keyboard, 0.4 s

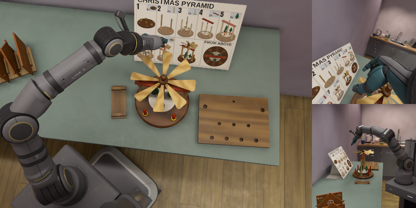R -9 846 453, 7 87 49, 99 0 -15, 29, tips 13 10 105, 13 68 105, 6 37 63. Base. Camera 1192, -1 96 27, 100 1 0

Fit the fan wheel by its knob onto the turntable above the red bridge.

esc
